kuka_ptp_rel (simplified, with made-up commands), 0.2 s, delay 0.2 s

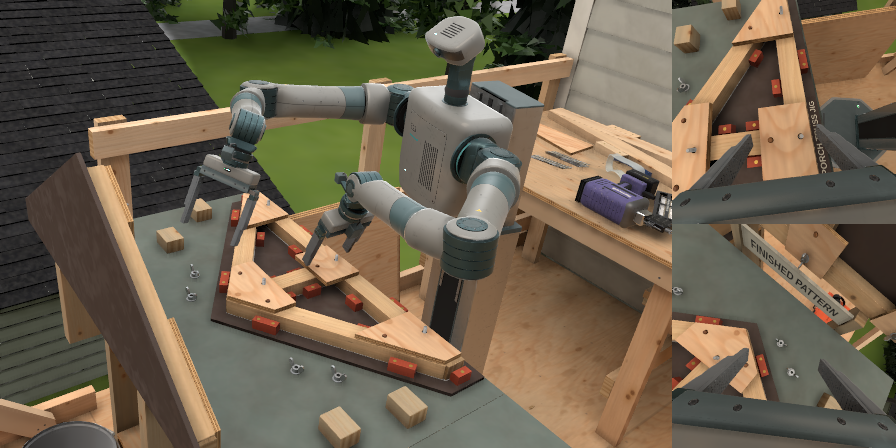R joints 92 12 -82 85 -107 82 28, 729 57 161, 38 17 -91, 67 -73 15, 128. L joints 96 51 -99 138 -95 60 12, 442 115 82, 9 -41 -91, -97 -23 0, 116. Torso joints 678. Base. Camera 1085 1395 977, -40 -77 -49, -91 41 9

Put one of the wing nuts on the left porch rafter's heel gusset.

R: PTP_REL {A1 -0.01, A2 -0.03, A3 0.00, A4 -0.08, A5 0.01, A6 -0.01, A7 -0.05}
L: PTP_REL {A1 3.27, A2 4.10, A3 -0.25, A4 1.93, A5 -4.14, A6 4.36, A7 10.44}
L: GRIP(58.2)
